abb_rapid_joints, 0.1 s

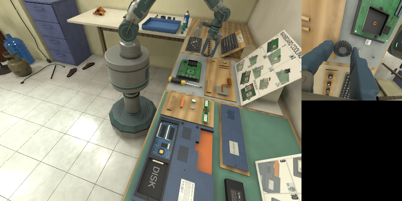R joints -4 33 96 -4 60 -73, 562 26 886, -16 -7 -98, -97 19 14, 50. Torso joints 92. Base. Camera 321 -961 1360, -9 69 -72, 99 15 2
MoveAbsJ [-4.5,32.9,96.1,-4.0,60.4,-72.8], vmax, fine, tool0;
g_MoveTo 49.9;
Set_torso [91.6];
Set_base [0.0,0.0,0.0];

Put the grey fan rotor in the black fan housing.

MoveAbsJ [0.2,27.9,104.7,-1.8,56.1,-78.8], vmax, fine, tool0;
g_MoveTo 45.0;
Set_base [-0.1,0.0,0.0];
